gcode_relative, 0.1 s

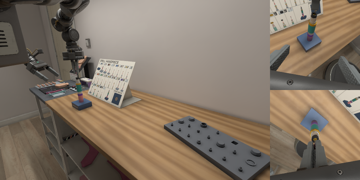R 592 -5 228, -7 -3 -100, 30 -95 1, 5. L 542 130 210, 13 -72 -68, -98 -18 0, 110. Camera -221 -543 390, 93 21 -31, 20 -98 -5

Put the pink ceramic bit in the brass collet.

T1 G91 G1 X0.0 Y0.2 Z-1.4 A0.0 B0.0 C0.0 S0.0
